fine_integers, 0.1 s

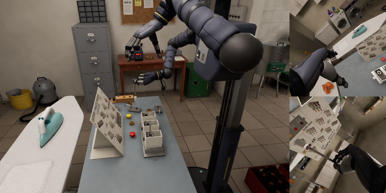R 460 -251 318, 91 -41 -9, 42 91 0, 3, tips 15 36 124, 24 54 126, 7 54 126, -9 40 59, -20 37 57. L 442 218 611, 0 0 -100, -100 0 0, 96, tips 15 12 123, 21 -106 124, 4 -106 125, -13 -107 122, -28 -104 102. Base. Camera 514 927 807, -9 -88 -46, -99 11 -2
45986,-25142,31796,3562,16291,-3235,292,1484,3647,12440,2360,5438,12550,663,5440,12554,-926,3988,5940,-1968,3710,5678,44164,21807,61114,22213,-22210,-18,9600,1508,1202,12308,2107,-10568,12423,400,-10621,12530,-1251,-10690,12154,-2811,-10438,10221,0,0,0

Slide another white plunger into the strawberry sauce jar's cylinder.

44362,-19343,32257,3524,16275,-3224,0,1604,5119,11944,2205,4710,12367,547,4691,12144,-942,4003,5877,-1899,3704,5710,44134,21825,61117,22214,-22208,-15,9600,1507,1202,12308,2107,-10567,12423,400,-10621,12530,-1251,-10690,12154,-2812,-10438,10221,7,-1,-3
